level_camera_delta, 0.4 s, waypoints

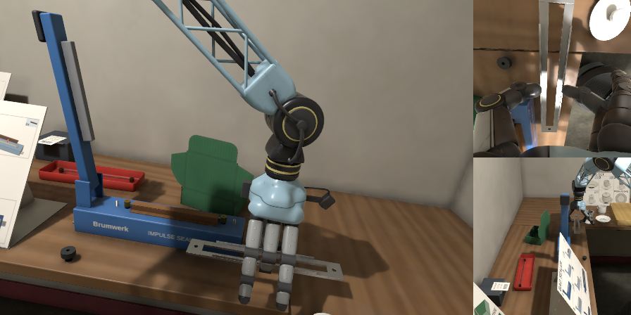R 102 375 485, -1 100 0, -12 0 -99, 35, tips 0 -31 158, 30 111 167, 0 28 160, -30 117 163. Camera 437, 4 34 94, 99 -12 0

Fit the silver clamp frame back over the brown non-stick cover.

R432457527500500500485t500508497i500493505m500488495r500491506
